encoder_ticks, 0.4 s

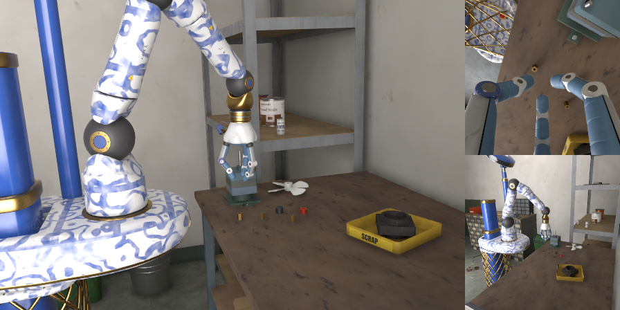R joints 21 17 42 126 -13 44 35, 389 109 123, -3 3 -100, 100 -9 -3, 27, tips 0 -22 146, 19 10 146, -18 11 147. Torso joints 513. Base. Camera 117 -959 420, 22 95 -21, 97 -24 -5
2283,2237,2525,3480,1898,2543,2449,27,0,-22,146,19,10,146,-18,11,147,513,0,0,2048

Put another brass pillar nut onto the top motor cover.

2247,2316,2477,3562,1718,2402,2328,27,0,-21,146,19,10,146,-18,10,147,514,0,0,2048
